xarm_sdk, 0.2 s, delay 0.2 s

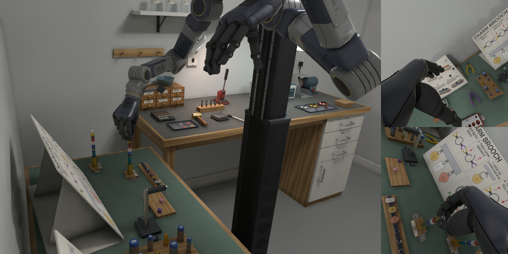R 439 -103 162, 0 0 -100, 73 69 0, 3, tips 15 38 124, 23 55 125, 6 56 125, -10 42 57, -22 41 52. L 383 420 514, 0 0 -100, -100 0 0, 96, tips 15 12 123, 21 -106 124, 4 -106 125, -13 -107 122, -28 -104 102. Base. Camera 753 922 617, -45 -82 -36, -88 47 5
right.set_servo_cartesian([439.1, -103.0, 162.0, -179.9, -0.3, 133.4])
right.set_gripper_position(26)
right.move_thumb(14.6, 37.7, 124.5)
right.move_index(23.5, 55.2, 125.2)
right.move_middle(5.8, 56.1, 125.2)
right.move_ring(-9.7, 42.3, 57.2)
right.move_little(-21.7, 41.3, 52.0)
left.set_servo_cartesian([383.2, 420.4, 514.1, 179.8, -0.1, -90.0])
left.set_gripper_position(850)
left.move_thumb(15.1, 12.0, 123.1)
left.move_index(21.1, -105.7, 124.2)
left.move_middle(4.0, -106.2, 125.3)
left.move_ring(-12.5, -106.9, 121.5)
left.move_little(-28.1, -104.4, 102.2)
base.move(0.0, 0.0, 0.0)

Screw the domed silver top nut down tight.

right.set_servo_cartesian([439.1, -101.5, 161.5, -179.8, 0.2, 89.4])
right.set_gripper_position(0)
right.move_thumb(15.6, 45.6, 122.4)
right.move_index(22.8, 51.9, 124.5)
right.move_middle(5.7, 51.4, 123.0)
right.move_ring(-9.7, 42.1, 57.5)
right.move_little(-21.4, 41.3, 52.0)
left.set_servo_cartesian([382.7, 421.2, 514.0, 180.0, -0.1, -90.0])
base.move(-0.1, 0.1, 0.0)
